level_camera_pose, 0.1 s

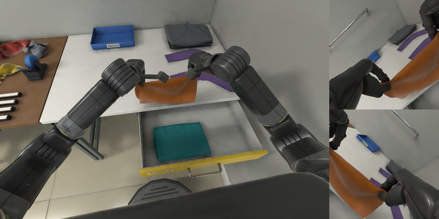R 109 434 452, -8 97 22, -33 -23 91, 2, tips 17 37 125, 21 55 127, 4 53 125, -13 47 121, -27 49 109. L -90 434 418, 0 97 24, 0 24 -97, 4, tips 17 -34 125, 22 -53 126, 8 -52 126, -13 -48 122, -28 -49 109. Base. Head -10 56. Camera 1433, 0 83 55, 100 0 0
R527609363492597522467477591002t500500500i500500500m500500500r500500500l500500500 L478608354500597524500524403004t500500500i500500500m500500500r500500500l500500500 B500500500 E500500

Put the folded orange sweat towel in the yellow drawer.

R532610358493598520467478592000t503536482i498475489m501491496r500500501 L483610350500598522499522402000t503461481i497524488m498513493l500499500
